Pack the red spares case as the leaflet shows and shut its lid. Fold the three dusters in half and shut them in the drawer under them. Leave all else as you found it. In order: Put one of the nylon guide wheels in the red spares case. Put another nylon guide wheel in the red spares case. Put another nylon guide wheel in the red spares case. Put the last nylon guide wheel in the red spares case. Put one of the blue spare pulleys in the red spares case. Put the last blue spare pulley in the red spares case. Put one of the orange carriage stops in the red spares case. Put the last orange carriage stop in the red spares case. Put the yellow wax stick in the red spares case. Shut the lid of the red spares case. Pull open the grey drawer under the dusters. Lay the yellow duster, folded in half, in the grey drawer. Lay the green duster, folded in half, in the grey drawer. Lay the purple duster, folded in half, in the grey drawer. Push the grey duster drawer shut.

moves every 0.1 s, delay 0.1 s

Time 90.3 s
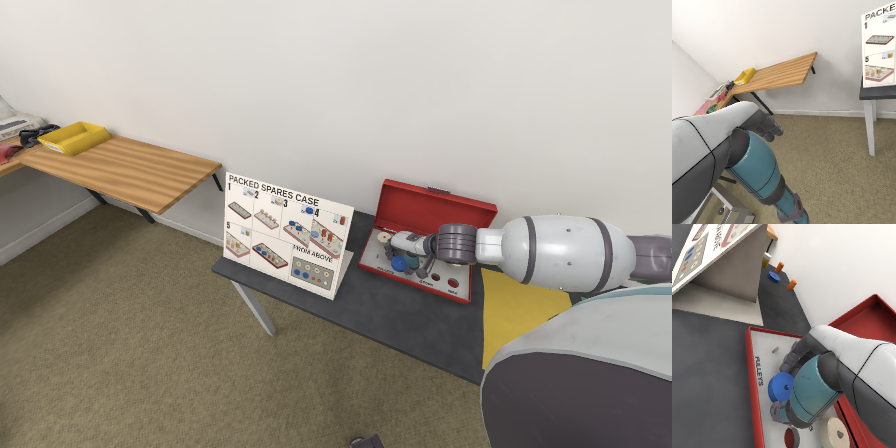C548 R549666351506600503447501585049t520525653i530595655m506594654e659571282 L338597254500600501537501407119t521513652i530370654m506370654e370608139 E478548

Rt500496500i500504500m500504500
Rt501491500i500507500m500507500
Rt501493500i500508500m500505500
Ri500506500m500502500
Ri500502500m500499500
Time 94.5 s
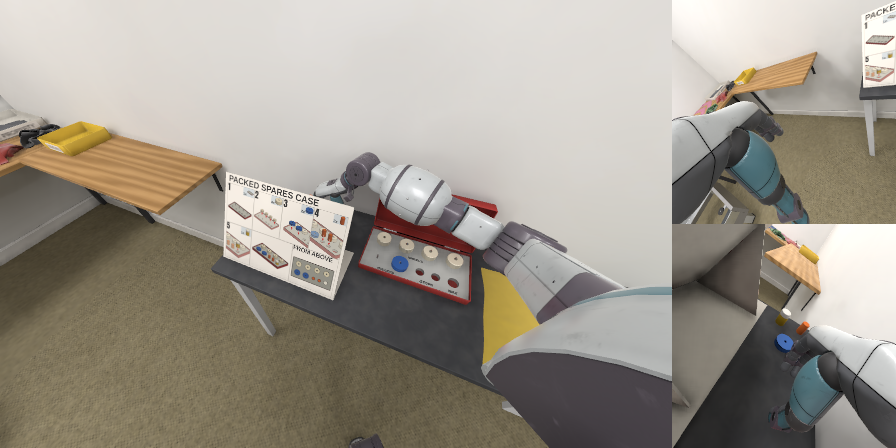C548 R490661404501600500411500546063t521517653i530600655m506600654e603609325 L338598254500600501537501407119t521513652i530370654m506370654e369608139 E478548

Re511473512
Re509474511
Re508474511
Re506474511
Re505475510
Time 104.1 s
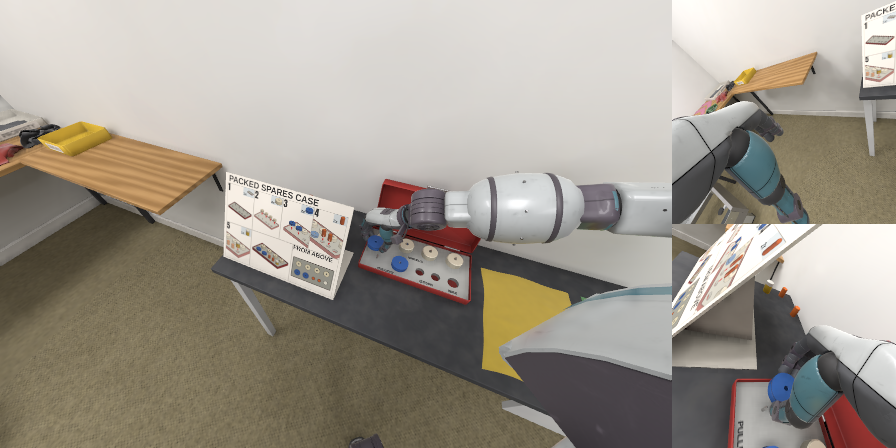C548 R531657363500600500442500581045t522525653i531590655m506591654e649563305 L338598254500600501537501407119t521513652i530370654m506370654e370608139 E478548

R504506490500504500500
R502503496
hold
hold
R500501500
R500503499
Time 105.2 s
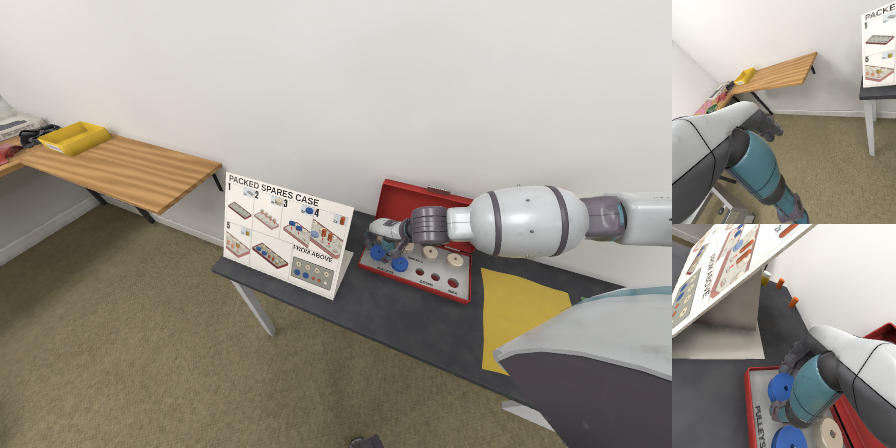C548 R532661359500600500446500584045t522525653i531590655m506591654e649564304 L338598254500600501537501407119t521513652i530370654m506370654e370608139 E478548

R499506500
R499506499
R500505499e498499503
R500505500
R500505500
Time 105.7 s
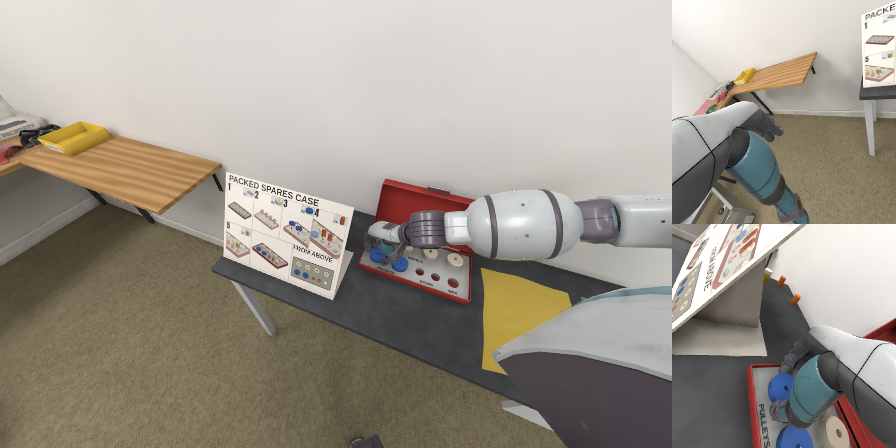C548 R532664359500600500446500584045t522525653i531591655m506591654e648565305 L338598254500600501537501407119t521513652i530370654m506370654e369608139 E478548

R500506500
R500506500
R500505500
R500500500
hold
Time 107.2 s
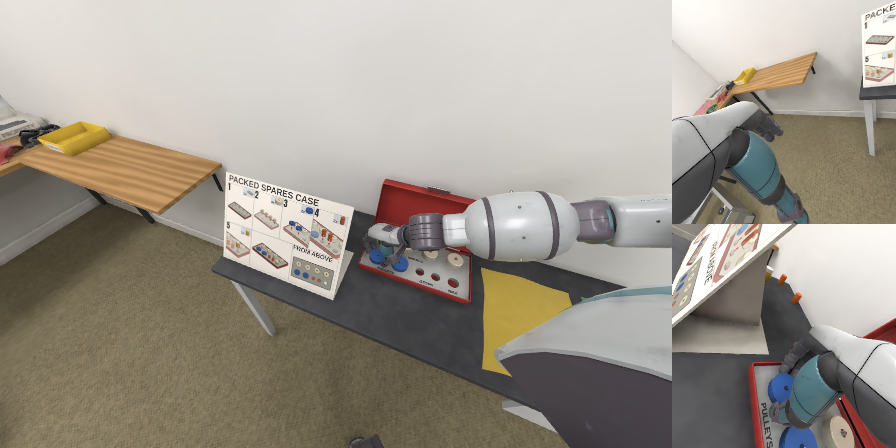C548 R532666359500600500446500584050t521523653i531592655m506593655e648566305 L338597254500600501537501407119t521513652i530370654m506370654e370608139 E478548

Rt500497500i500503500m500504500
Rt500494500i500507500m500506500
Rt500496500i499507500m500504500
R501500500i499506500
hold
hold
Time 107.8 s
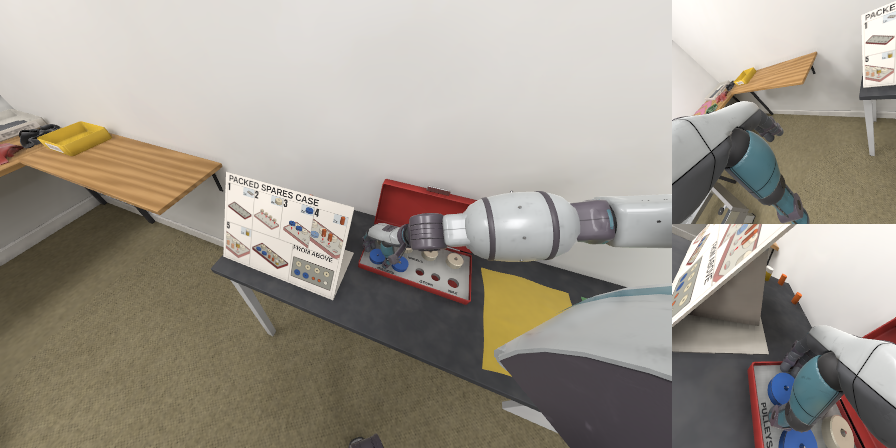C548 R532666359500600500446500584061t521518653i530600655m505598655e648565305 L338597254500600501537501407119t521513652i530370654m506370654e369608139 E478548

R499499500
R499494500i500500499
R499487500
R499480501i500499500
R498476503500499500500i500498501
R495481514499494500500
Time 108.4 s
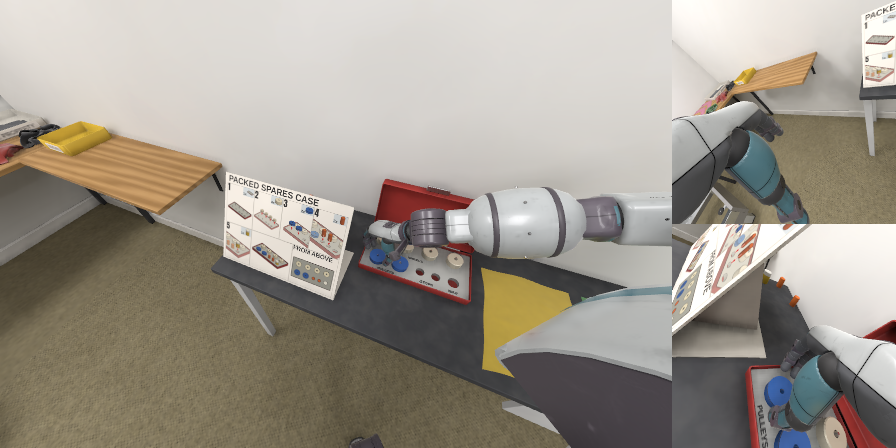C548 R531659359500600500446499584061t521518653i530599654m505598655e649563304 L338597254500600501537501407119t521513652i530370654m506370654e370608139 E478548

R491490525499489499500
R488495532500487500500
R487498535500486500500
R488499535500485500500
R486499534500485500500e483502521
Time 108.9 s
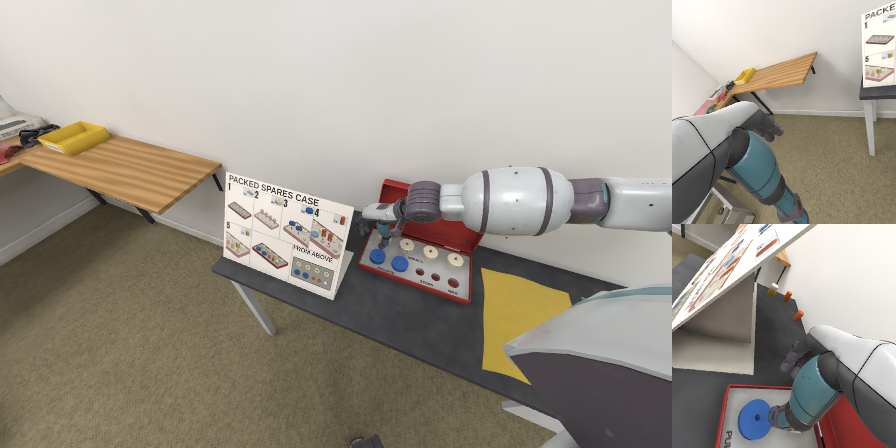C548 R526655373501600500429501571060t521518653i530598655m505598655e643564312 L338597254500600501537501407119t521513652i530370654m506370654e369608139 E478548

R480501532500487501500e479504524
R474504530500489501500e474508526
R471507528500490500500
R470506529501491500500
R470505528502492499500
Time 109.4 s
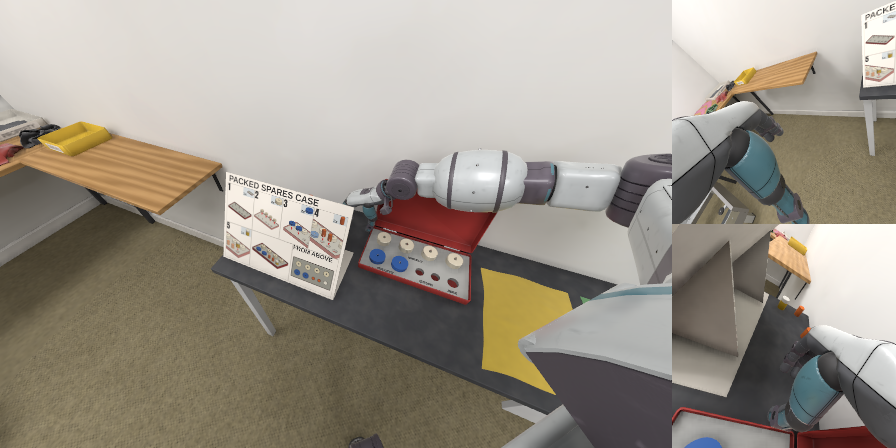C548 R513657390500600499415501553060t521518653i530598655m505598655e629569326 L338598254500600501537501407119t521513652i530370654m506370654e369608139 E478548

R470503528503494499500
R469501528504498498500
R469500528505500498500e468505522
R469499528505501498500
R469499528505501497500
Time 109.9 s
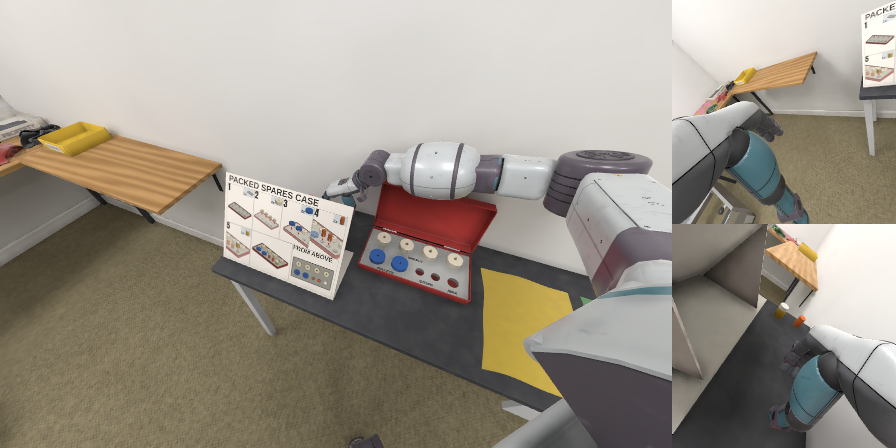C548 R497658406503600505412501547060t521518653i530598655m505598655e611573338 L338597254500600501537501407119t521513652i530370654m506370654e369608139 E478548

R468499527505502497500
R468499527505502498500
R469500527505502498500
R469500527505502498500e464502514
R472500524504501499500
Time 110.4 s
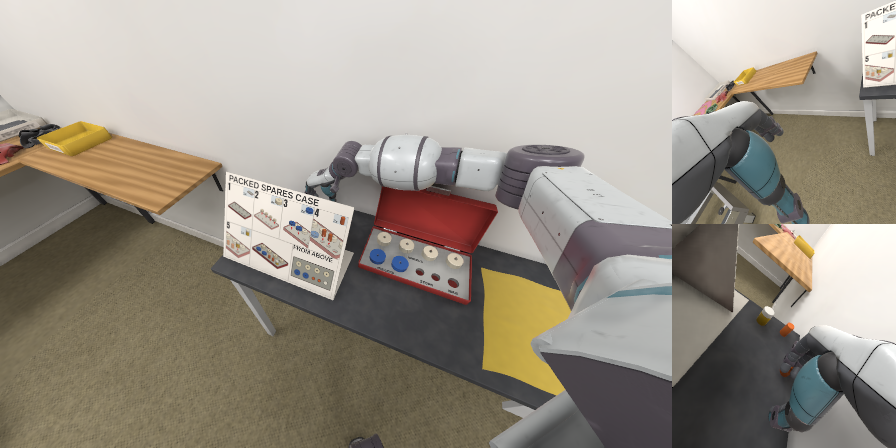C548 R480658421508599512413501550060t521518653i530598655m505598655e592576346 L338597254500600501537501407119t521513652i530370654m506370654e369608139 E478548

R477499520504501499500
R483500515503501499500
R488500511502501499500
R494500506
hold
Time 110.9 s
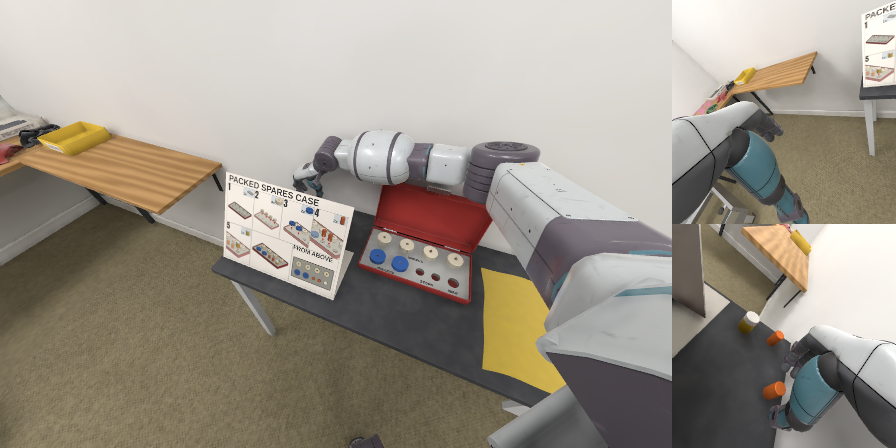C548 R470658430510598515414501551060t521518653i530598655m505598655e581577350 L338597254500600501537501407119t521513652i530370654m506370654e370608139 E478548

hold
hold
R500503500t500504500i500496500m500496500
R500506500t500505500i500494500m500495500
R500510500t500505500i500494500m500495500
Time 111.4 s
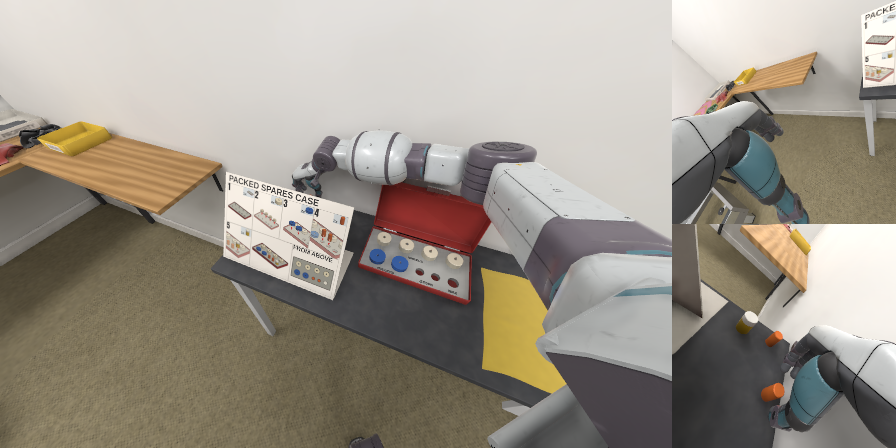C548 R470658430510598516414501551056t521520653i529596655m506596655e580578350 L338597254500600501537501407119t521513652i530370654m506370654e369608139 E478548

R500511501501500501500t500504500i500495500m500495500
R500512501t500504500
R500512501t500504500
R500510501t500504499i500496499m500498499
R501508500t499500500i501500500m500499500
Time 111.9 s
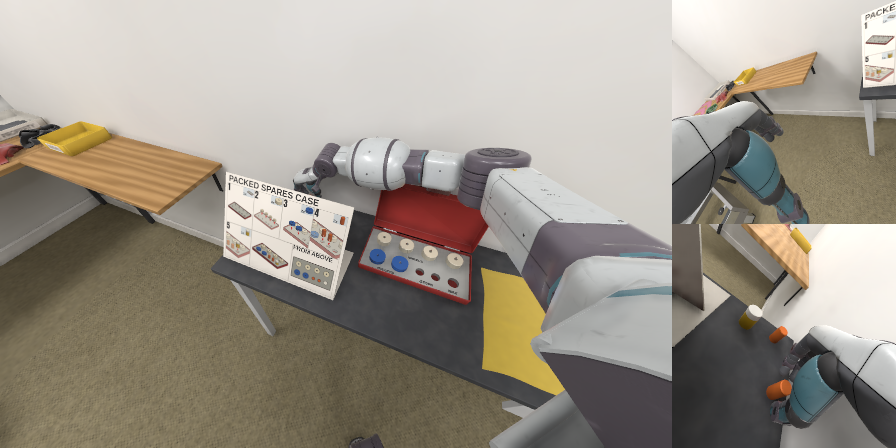C548 R470664430509598517414500551043t522526653i529589655m506590655e579581349 L338597254500600501537501407119t521513652i530370654m506370654e369608139 E478548

Rt499500500
R500501500i500502500
hold
hold
Rt500501500i500498500m500498500
Rt500505500i500495500m500495500
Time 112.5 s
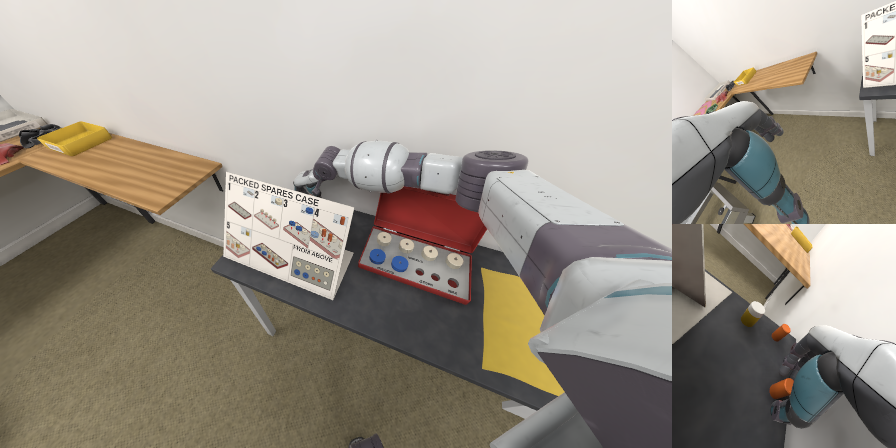C548 R470666430510598517414500551042t521526653i530589654m506589655e579582349 L338597254500600501537501407119t521513652i530370654m506370654e370608139 E478548

Rt500508500i500491500m500491500
Rt500511500i500490500m500490500
Rt500511500i500489500m500489500
Rt500509500i500495500m500495500
Rt500499500m500499500
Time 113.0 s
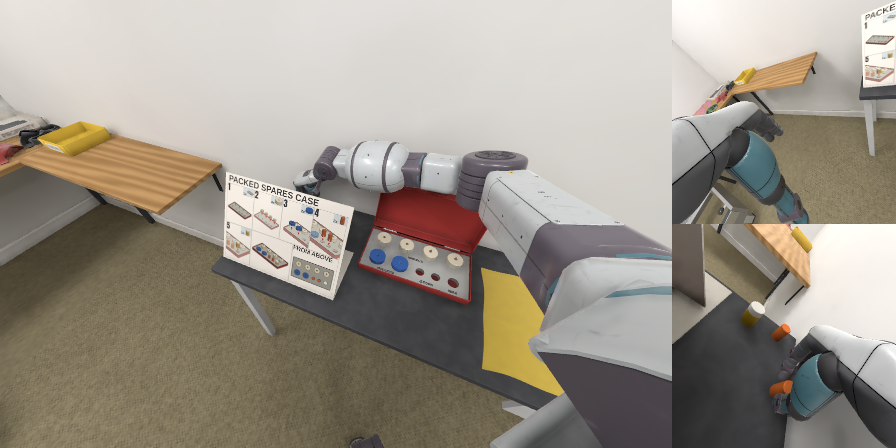C548 R470666430510598517414500551019t521538654i530577655m505577655e579582349 L338597254500600501537501407119t521513652i530370654m506370654e369608139 E478548

Rt501504498i500497498m500498498
Rt501510496i500493497m501495497
Rt502516495i500491497m501494497
Rt501510498i500495499m500496499
Rt500509498m500496499
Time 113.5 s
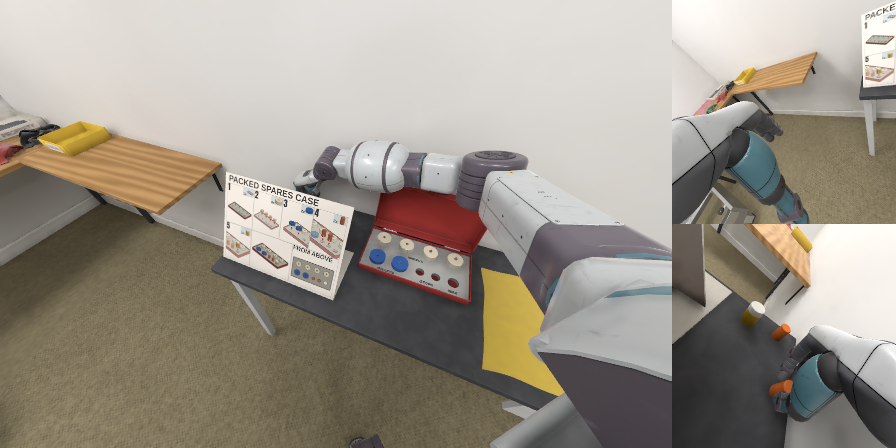C548 R470666430510598517414500551017t522539652i530576654m506577654e579582349 L338597254500600501537501407119t521513652i530370654m506370654e369608139 E478548

hold
Ri499494498
hold
R500499500
R501494499e503494501
R502488497e506491501
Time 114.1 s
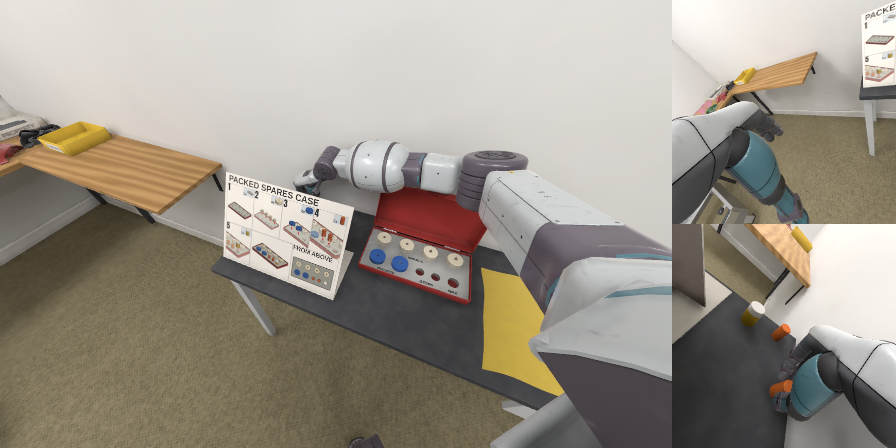C548 R470665430510598517414500551017t522539653i529576654m506577655e580581349 L338597254500600501537501407119t521513652i530370654m506370654e370608139 E478548

R506484493500499500500e512490499
R512486488e519492497
R523489483500499500500e530493493
R531494478499498500500t500510497i500493498m500495498e537494489
R535495476499498500500t500509497i500494498e540493486
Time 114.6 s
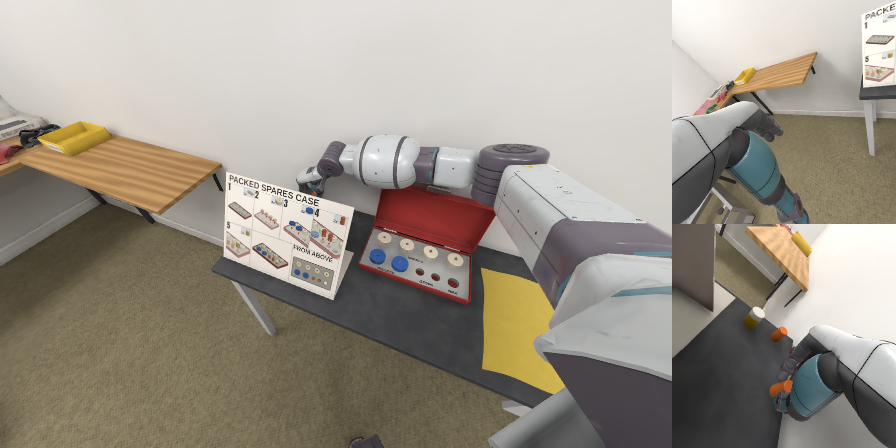C548 R478659424510598517413500550017t522539653i529576654m506577655e593576346 L338598254500600501537501407119t521513652i530370654m506370654e370608139 E478548

R535496476499498500500t500511497i500493498e539492485
R535498476499498500500t500512497i500492498m501494498e538492484
R535497476499498500500t500513496i500491497e537492482
R535496476t500514496m501493497e536491481
R535494476i500491497e535490480
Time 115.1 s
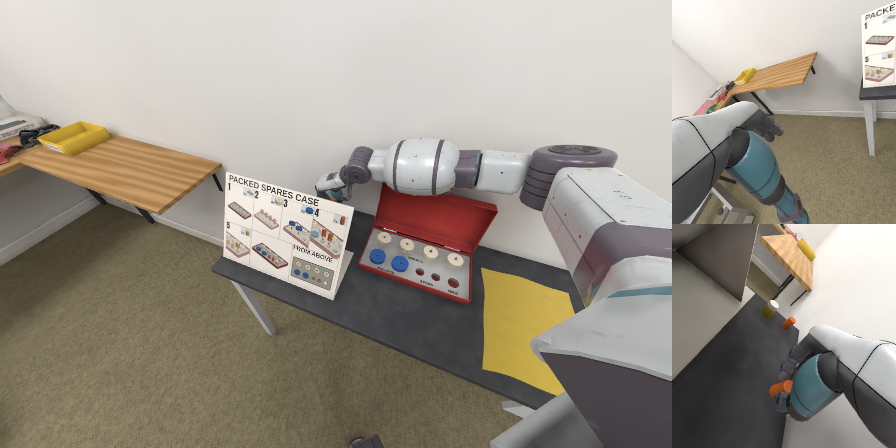C548 R496657411509598518411500546016t522539652i530575654m506576655e613572337 L338597254500600501537501407119t521513652i530370654m506370654e370608139 E478548

R535494475e534490479
R533493475499502500500e533489478
R530493472499505500500
R528493469499507500500
R526492468500508500500
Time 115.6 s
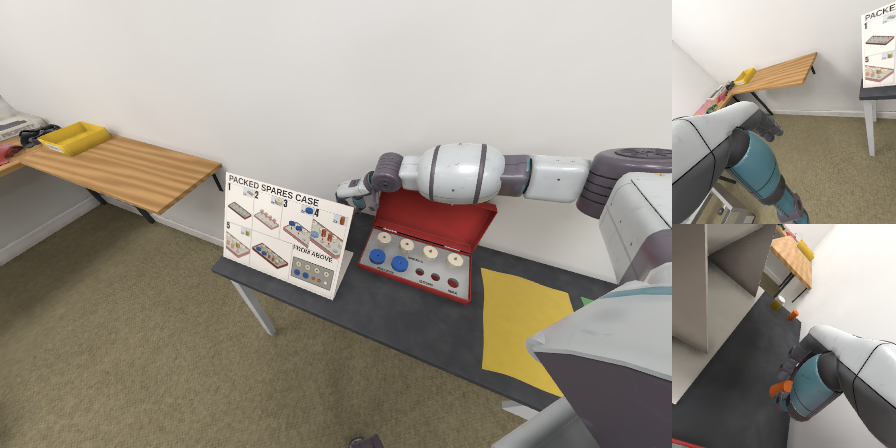C548 R514653397509598517414499551016t522539652i531575654m506576654e631567324 L338598254500600501537501407119t521513652i530370654m506370654e370608139 E478548

R526491468500508500500
R527493468499509499500
R527494469499509499500
R528498470499509500500
R530500471500509500500
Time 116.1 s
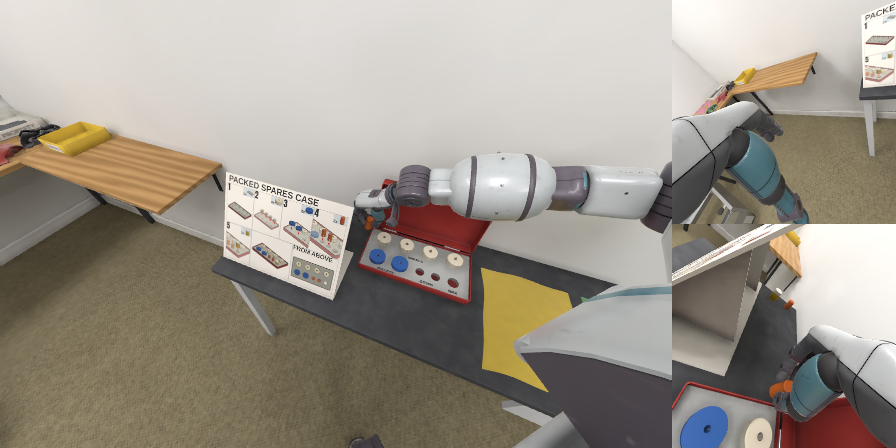C548 R529649380512598515423499564016t522539652i531575654m506576654e645562310 L338598254500600501537501407119t521513652i530370654m506370654e370608139 E478548

R530501471500508500500
R530502470499508499500
R531502470499509499500
R531502471500509500500
R530502471500509500500
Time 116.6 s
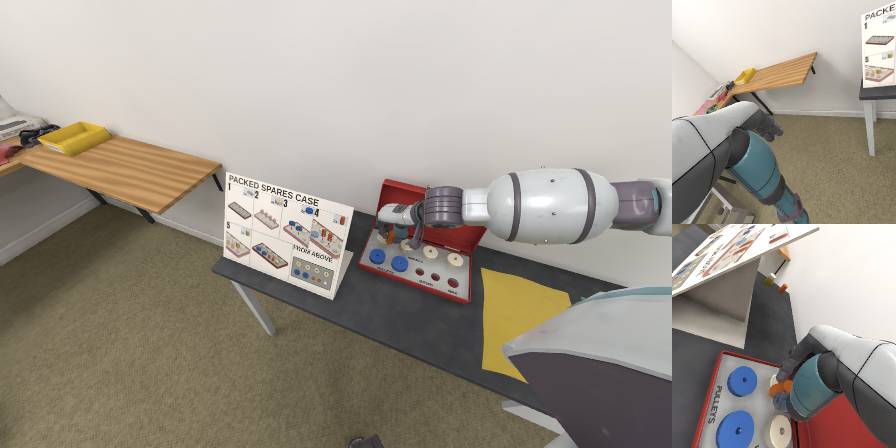C548 R545650364514598513435499576016t522539652i531575654m506576654e656554295 L338598254500600501537501407119t521513652i530370654m506370654e370608139 E478548

R530502471499509499500
R530502472499509499500t500512497i499492498
R531504472500509500500t500514496
R532509475500508500500t499509498i499495499m500494498e511483474
R533512479499507500500t499510497i499494498e509485476
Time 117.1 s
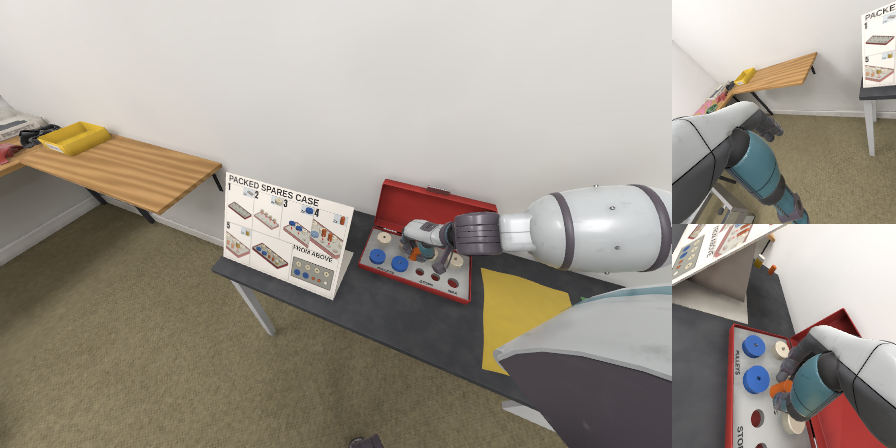C548 R562652348516598511448499586016t522539653i530575654m506576654e663543281 L338598254500600501537501407119t521513652i530370654m506370654e370608139 E478548

R530513483499506499500t499510498e506490481
R525513486499505499500i500494498e506490485
R519511489
R513506493500502500500
R507503497
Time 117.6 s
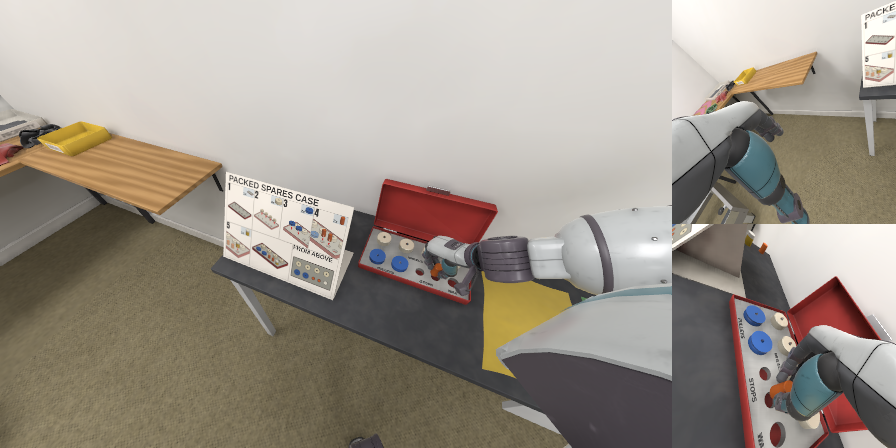C548 R575658340517598508456500590017t521538653i530575654m505576655e665538273 L338597254500600501537501407119t521513652i530370654m506370654e369608139 E478548

hold
hold
R500500500
hold
R499501501498501499500
R498503502496501499500
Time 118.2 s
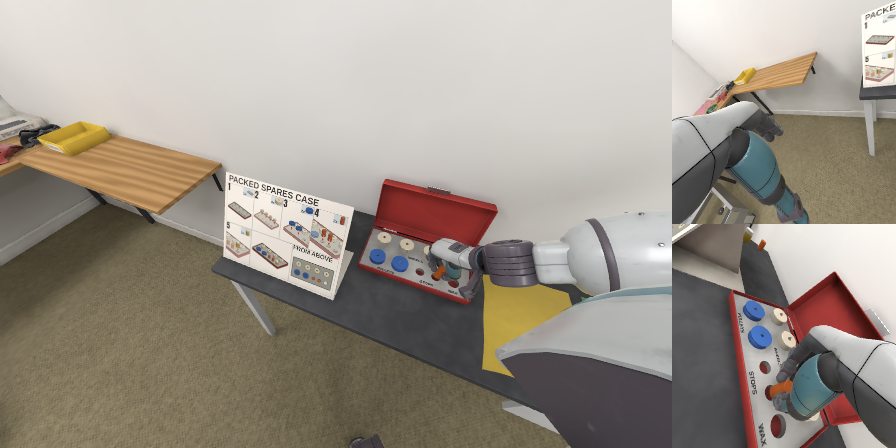C548 R577659340517598508457500590017t521538653i530575654m505576655e665538273 L338597254500600501537501407119t521513652i530370654m506370654e369608139 E478548

R498504503494500499500
R499504503494500499500
R499504502496500499500
R499505501
R500505500
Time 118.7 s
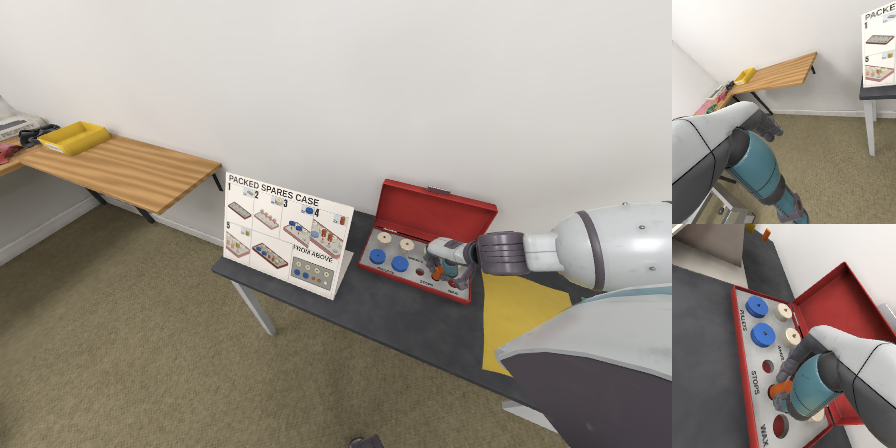C548 R576661341519598500457509590017t521538653i530575654m505576655e664541277 L338597254500600501537501407119t521513652i530370654m506370654e369608139 E478548

R500506499
R500506500
R500505500
R500505500
R499505500
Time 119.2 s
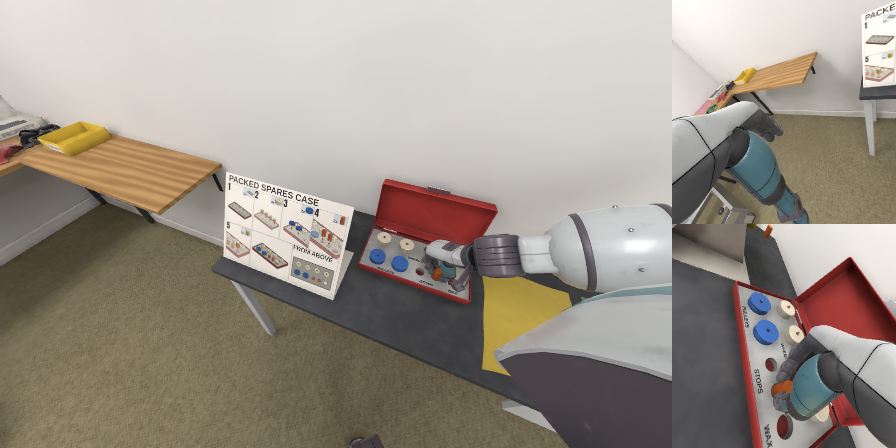C548 R576664341519598500457509590017t521538653i530575654m505576655e664542278 L338597254500600501537501407119t521513652i530370654m506370654e369608139 E478548

R499505500
R500505500
R500500500t502513496
Rt502514496i500494498
hold
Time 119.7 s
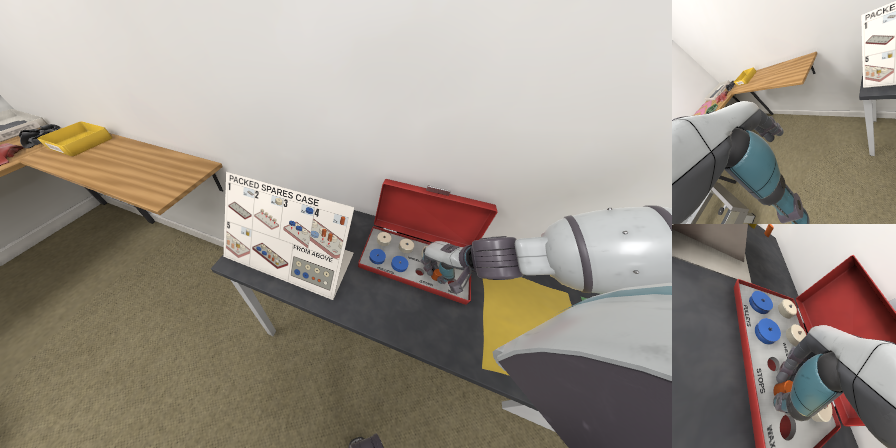C548 R576665341519598500457509590016t521539653i530574654m505576655e663542279 L338598254500600501537501407119t521513652i530370654m506370654e370608139 E478548

Rm501493497
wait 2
Rt500511497i499494498m500494498
Rt500505499i500498499m500498499
Rt500499500i500501500m500501500
hold
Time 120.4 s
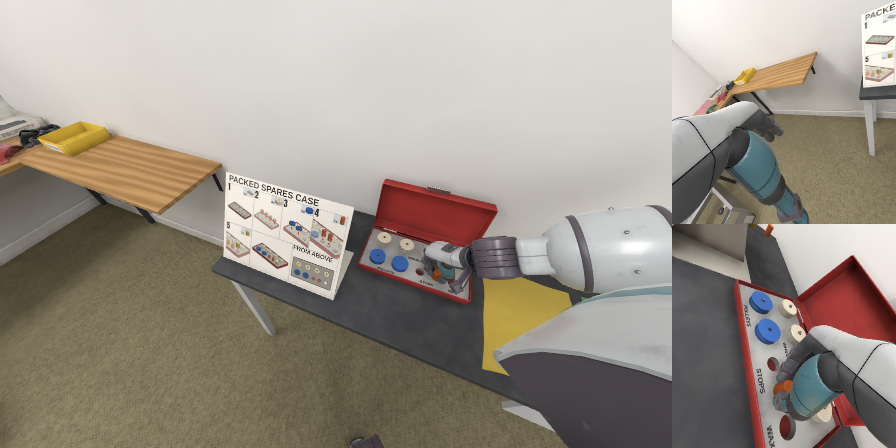C548 R576665341519598500457509590017t521538653i530575654m506576655e663542279 L338597254500600501537501407119t521513652i530370654m506370654e370608139 E478548

Ri500501500m500501500
Rt500499500i500501500m500501500
Rt500498500i500503500m500502500
Rt500494500i500508500m500507500
Rt500491500i500511501m500510500
hold
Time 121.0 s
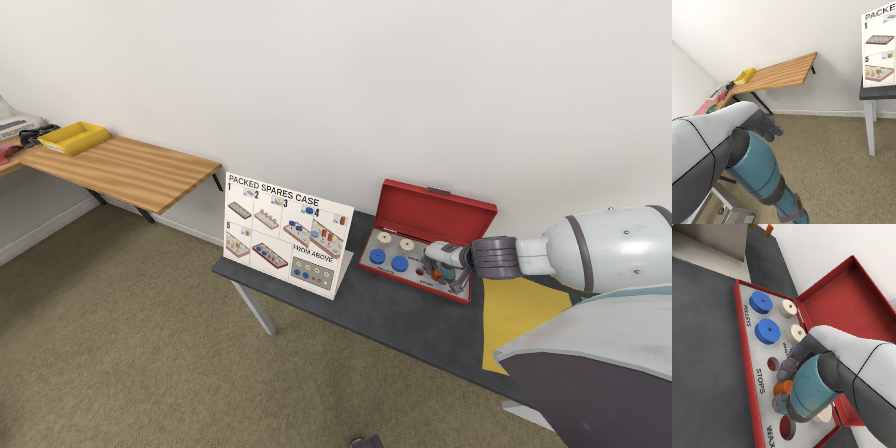C548 R576665341519598500457509590029t521533653i530581654m506582655e663542279 L338597254500600501537501407119t521513652i530370654m506370654e370608139 E478548

Rt500496500
Ri499503500
hold
Ri499502500
Ri500502500
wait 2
R501494500
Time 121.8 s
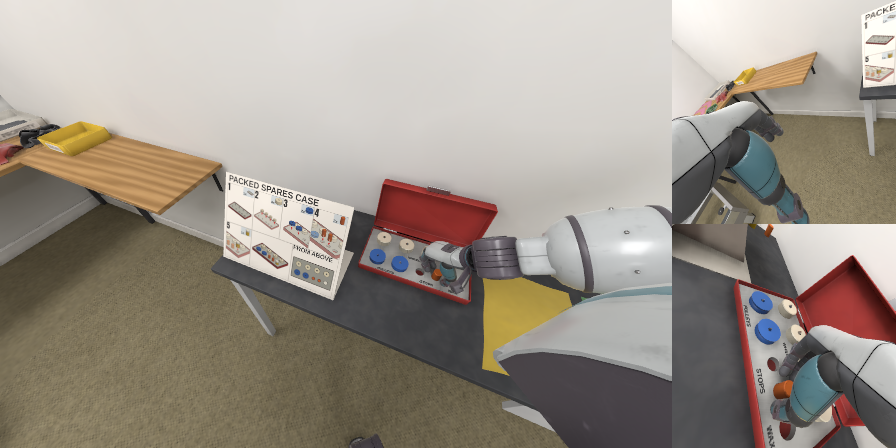C548 R576665341519598500457509590041t521527653i530589655m506588655e663542279 L338597254500600501537501407119t521513652i530370654m506370654e370608139 E478548

R500486500
R498478501i500499500
R495476503500499501500
R485481512500495503500
R473488520499491506500
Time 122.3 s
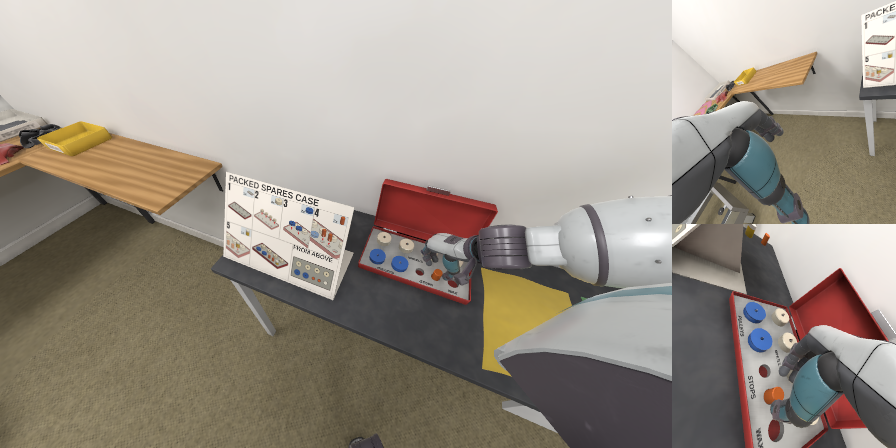C548 R573655343517598501454507589041t521527653i530588655m506588655e664539276 L338597254500600501537501407119t521513652i530370654m506370654e369608139 E478548

R467493526499489507500
R466495528500489507500
R465496528500490507500
R465497528500491506500
R466500528500492504500
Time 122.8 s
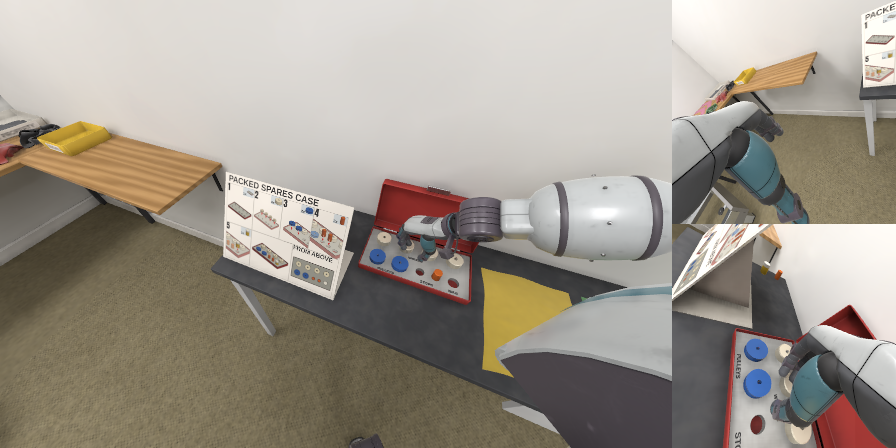C548 R554652357506600501438502578041t521527653i530588655m506588655e660548288 L338597254500600501537501407119t521513652i530370654m506370654e369608139 E478548

R465502529500493502500
R465503530499493502500
R465503529499492502500
R466502529500492502500e478517531
R466501529500493502500
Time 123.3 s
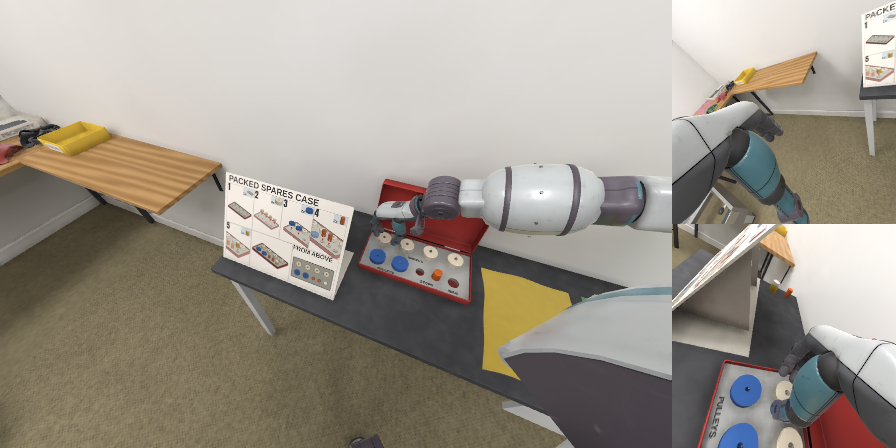C548 R535654373502600500427501568041t521527653i530588655m506588655e649560305 L338597254500600501537501407119t521513652i530370654m506370654e369608139 E478548

R466502529500492502500
R465505528500492501500
R466505529501491501500
R466506529500490501500
R466507529500489500500e467512530
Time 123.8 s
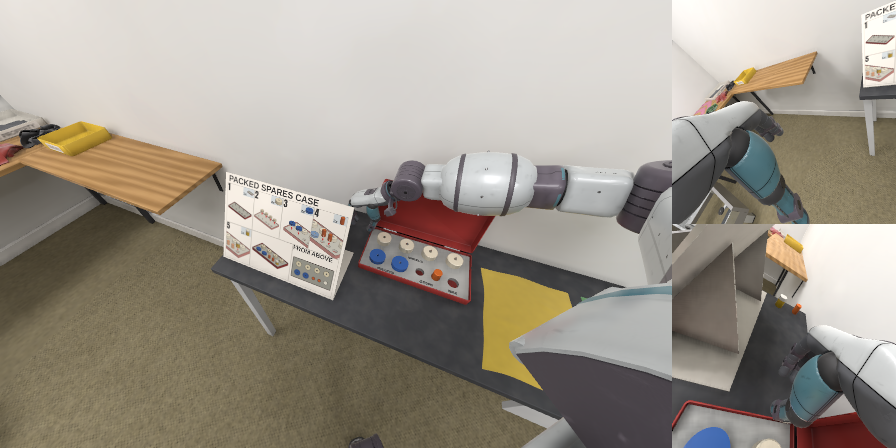C548 R516656388500600499416500555041t521527653i530588655m506588655e634570321 L338598254500600501537501407119t521513652i530370654m506370654e369608139 E478548

R465506529501490500500e465510529
R464504527
R463501525
R462502523500502500500
R461501523501504500500
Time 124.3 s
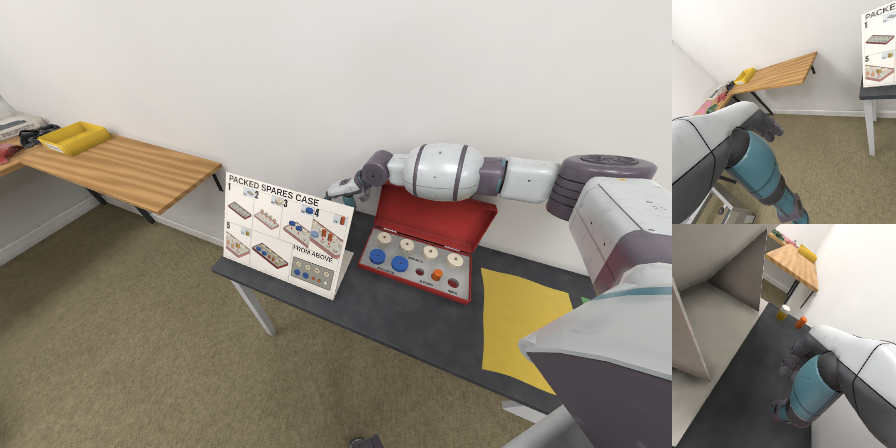C548 R496658403500600499412501548041t521527653i530588655m506588655e614576335 L338598254500600501537501407119t521513652i530370654m506370654e369608139 E478548

R461501523501504500500e463507520
R461501522501504500500e462505519
R461500522501504500500
R461500523501503500500
R461500523501503500500
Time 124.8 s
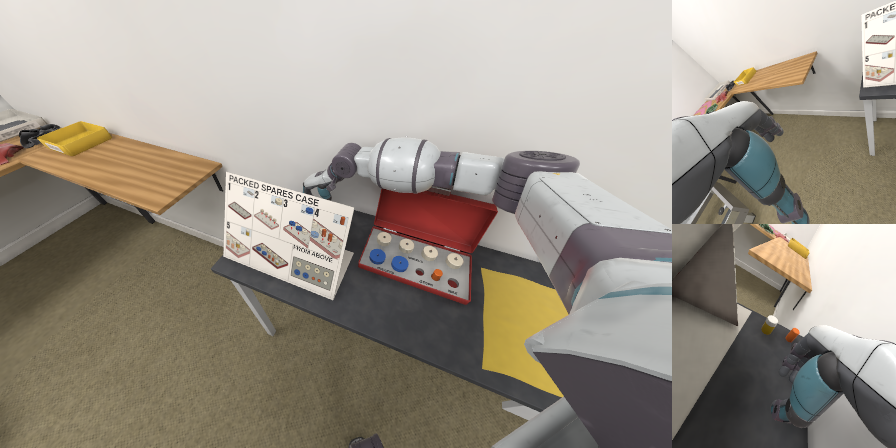C548 R475658415500600499416501553041t521527653i530588655m506588655e593579345 L338598254500600501537501407119t521513652i530370654m506370654e369608139 E478548

R461500522502504500500
R461500521502505500500e457502512
R460500521502504500500e455501511
R460499522502504500500e453501509
R461501521501504499500e453502507
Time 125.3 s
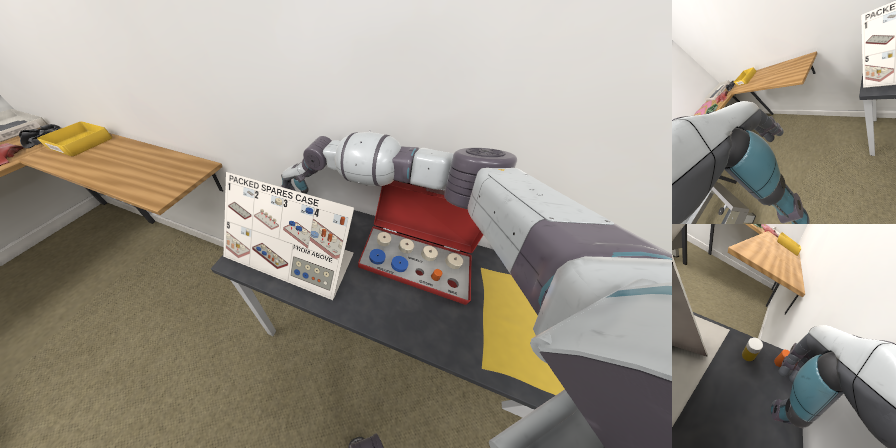C548 R454658427500600500419500559041t521527653i530588655m506588655e568581351 L338598254500600501537501407119t521513652i530370654m506370654e369608139 E478548

R465500520501504499500e457501504
R471500516502503500500e463501502
R479499513502502500500e472499501
R486500509501502500500
R493502504
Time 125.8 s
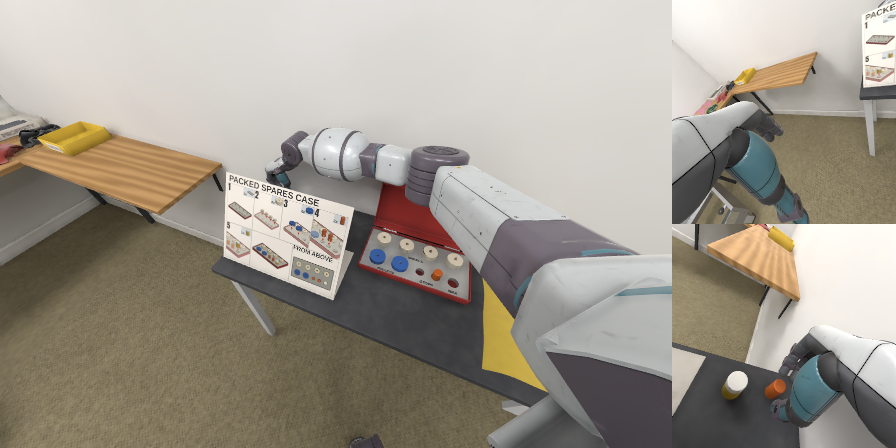C548 R439658435501600500422501563041t521527653i530588655m506588655e549581352 L338598254500600501537501407119t521513652i530370654m506370654e370608139 E478548

hold
hold
hold
hold
hold
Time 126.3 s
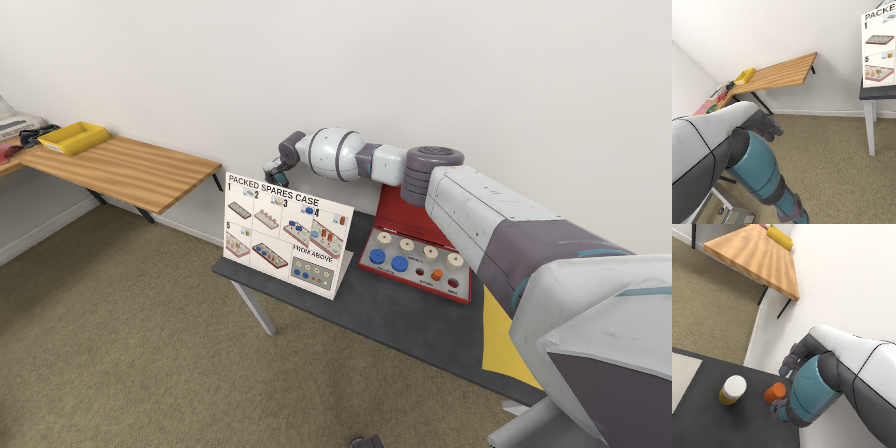C548 R439658435501600501423500563041t521527653i530588655m506588655e549581352 L338597254500600501537501407119t521513652i530370654m506370654e369608139 E478548

R500503500t500501500m500499500
R499506501t501505499i500497499m500498499
R499509501t500501500i500499500m500498500
R499511501t500503500i500498500m500498500
R499512501501500500500t500507499i500495499m500497499
R498511501t500500501i500499500m501500500
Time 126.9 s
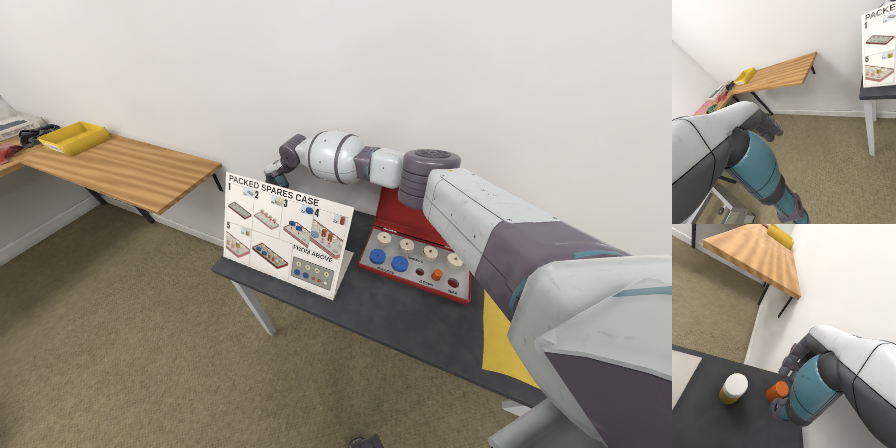C548 R438662436501600501423500563036t521530653i530586654m506586655e547584352 L338597254500600501537501407119t521513652i530370654m506370654e370608139 E478548

R498509501t500498500m500501500
R498507501
hold
R500501500
hold
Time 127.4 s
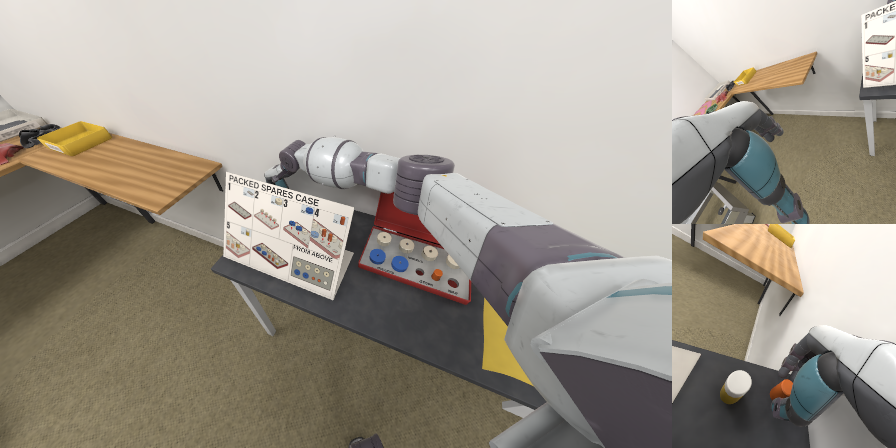C548 R438665436501600502423500563036t521530653i530586654m506586654e545585351 L338597254500600501537501407119t521513652i530370654m506370654e370608139 E478548

hold
Rt500503500i500497500m500497500
Rt500506500i500494500m500493500
Rt500509500i500491500m500490500
Rt500510500i500490500m500490500
Rt500502500i500498500m500499500
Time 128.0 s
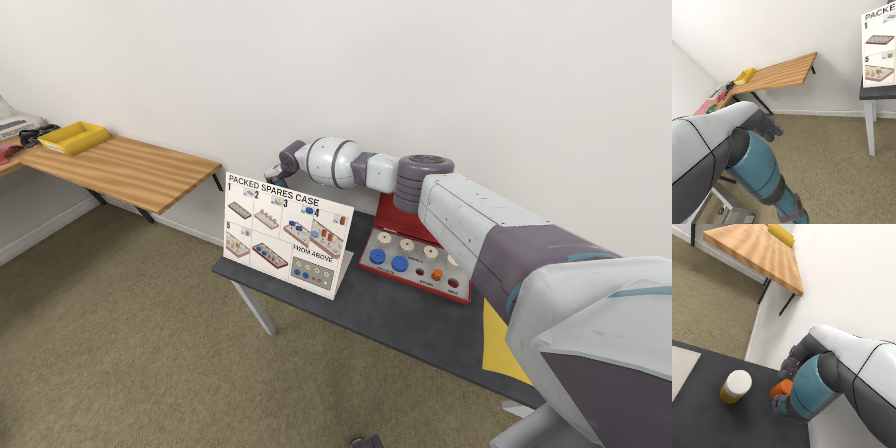C548 R438666436501600502423500563020t521537653i530577655m506577655e545585351 L338597254500600501537501407119t521513652i530370654m506370654e370608139 E478548

Rt501507498i500496498m500499499
Rt501513496i500493497m500498498
Rt501511497
Rt501508498m500496499
hold
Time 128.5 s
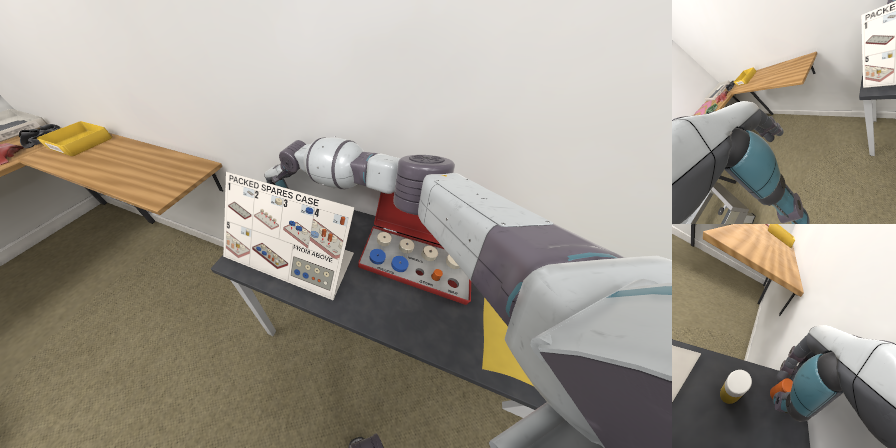C548 R438666436501600502423500563017t522539652i530577654m505577654e545585351 L338597254500600501537501407119t521513652i530370654m506370654e370608139 E478548

hold
R501494499
R502487498
R506482496
R512483492499500500500
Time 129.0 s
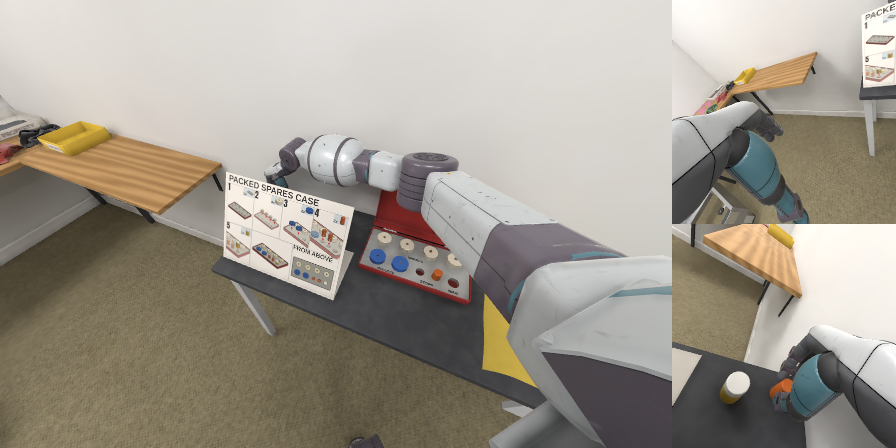C548 R439661435501600502423500563017t522539653i530577654m505577654e549583352 L338597254500600501537501407119t521513652i530370654m506370654e370608139 E478548

R523489487499499500500e534492502
R533494483499497500500t500510497e544494500
R538498481499496500500e548497496
R538498480499496500500t500511497i500492498m501496498e547498494
R538498480499496500500t501513497i500491498e545496492
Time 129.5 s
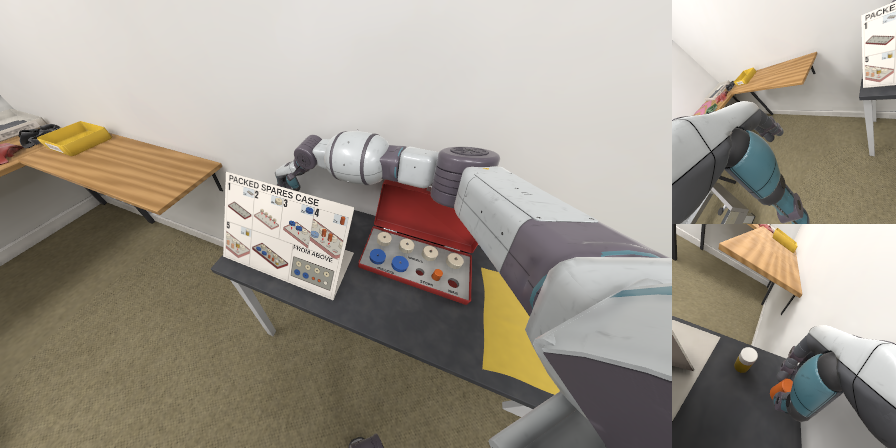C548 R455657426501600502420500560017t521539652i530576654m506577654e571581351 L338597254500600501537501407119t521513652i530370654m506370654e369608139 E478548

R538498479499496500500t501513496m501495498e544496491
R537497480499497500500t501514496i499490497e543495489
R538500479499497500500m500494498e541496488
R538498480499496500500e540494487
R538497480499496500500e539493486
